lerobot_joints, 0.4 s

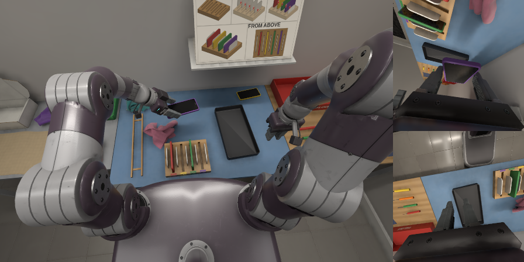R joints 26 1 16 130 1 33 -30, 299 -302 1101, 0 0 -100, -7 100 0, 24. L joints 3 4 64 72 -120 -46 58, 476 68 1058, 19 -61 -77, 96 29 1, 70. Torso joints 808. Base. Head -3 60. Camera 12 -4 1667, 49 -3 -87, -5 -100 0
{"right_j1.pos": 25.9, "right_j2.pos": 1.2, "right_j3.pos": 15.5, "right_j4.pos": 129.8, "right_j5.pos": 0.5, "right_j6.pos": 33.3, "right_j7.pos": -30.1, "right_grip.pos": 26, "left_j1.pos": 2.6, "left_j2.pos": 3.8, "left_j3.pos": 64.2, "left_j4.pos": 72.2, "left_j5.pos": -120.4, "left_j6.pos": -46.2, "left_j7.pos": 58.3, "left_grip.pos": 75, "t1.pos": 808.3, "forward.pos": 0.0, "left.pos": 0.0, "turn_left.pos": 0.0, "pan.pos": -2.9, "tilt.pos": 60.2}

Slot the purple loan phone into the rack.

{"right_j1.pos": 25.9, "right_j2.pos": 0.9, "right_j3.pos": 15.5, "right_j4.pos": 130.1, "right_j5.pos": 0.5, "right_j6.pos": 33.3, "right_j7.pos": -30.1, "right_grip.pos": 26, "left_j1.pos": 2.7, "left_j2.pos": 3.4, "left_j3.pos": 64.4, "left_j4.pos": 72.4, "left_j5.pos": -120.2, "left_j6.pos": -46.2, "left_j7.pos": 58.1, "left_grip.pos": 60, "t1.pos": 808.4, "forward.pos": 0.4, "left.pos": 0.0, "turn_left.pos": 0.0, "pan.pos": -3.0, "tilt.pos": 60.1}
